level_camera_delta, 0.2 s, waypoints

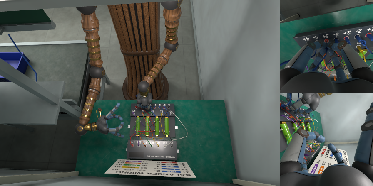R -237 1163 291, 95 21 23, 30 -53 -79, 21, tips 0 -20 163, 145 0 159, 0 21 163, -146 0 158. L -97 1385 473, -4 98 -17, 84 13 53, 6, tips 0 13 178, 12 1 177, -1 -13 178, -14 0 177. Base. Camera 1466, -9 92 39, 99 10 0

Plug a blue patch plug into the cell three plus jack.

R500501499501500500501t500499500i502500499m500500500r500500500 L500510500499500500494t500490494i485499491m501516491r513500492 B500500500
